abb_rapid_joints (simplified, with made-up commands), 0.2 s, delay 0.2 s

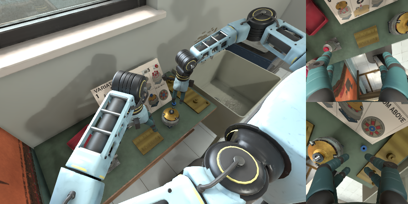R joints 98 18 -111 99 -85 70 -50, 426 -17 97, 0 1 -100, 62 -78 -1, 34, tips 19 -25 131, 19 25 132, -19 25 131, -19 -25 131. L joints 82 81 -75 135 -87 95 -54, 344 277 196, 0 0 -100, -30 -95 0, 112, tips 19 67 131, 19 -66 131, -19 -66 131, -19 66 131. Torso joints 656. Base. Camera 99 391 684, 50 -38 -78, -59 -80 1
T_ROB_R: MoveAbsJ [97.5,18.1,-110.6,98.6,-85.4,70.5,-50.2], v10, fine, tool0;
T_ROB_R: g_MoveTo 34.2;
T_ROB_R: Set_thumb [18.6,-25.2,131.2];
T_ROB_R: Set_index [18.6,25.1,131.6];
T_ROB_R: Set_middle [-18.6,24.8,131.1];
T_ROB_R: Set_ring [-18.6,-24.8,131.0];
T_ROB_L: MoveAbsJ [81.5,81.2,-75.2,135.1,-86.7,95.4,-53.8], v10, fine, tool0;
T_ROB_L: g_MoveTo 111.7;
T_ROB_L: Set_thumb [18.6,66.6,130.6];
T_ROB_L: Set_index [18.6,-65.6,131.0];
T_ROB_L: Set_middle [-18.6,-66.0,131.3];
T_ROB_L: Set_ring [-18.6,66.0,131.3];
Set_torso [655.8];
Set_base [0.0,0.0,0.0];

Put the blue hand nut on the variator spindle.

T_ROB_R: MoveAbsJ [93.8,17.4,-115.8,94.8,-88.3,65.1,-28.5], v150, fine, tool0;
T_ROB_R: Set_thumb [18.6,-25.3,131.2];
T_ROB_R: Set_index [18.6,25.3,131.5];
T_ROB_L: MoveAbsJ [81.6,81.2,-75.1,135.1,-86.6,95.5,-53.8], v10, fine, tool0;
T_ROB_L: Set_thumb [18.1,66.5,130.5];
T_ROB_L: Set_index [18.6,-65.7,130.9];
T_ROB_L: Set_middle [-18.6,-66.0,131.4];
T_ROB_L: Set_ring [-18.6,65.9,131.3];
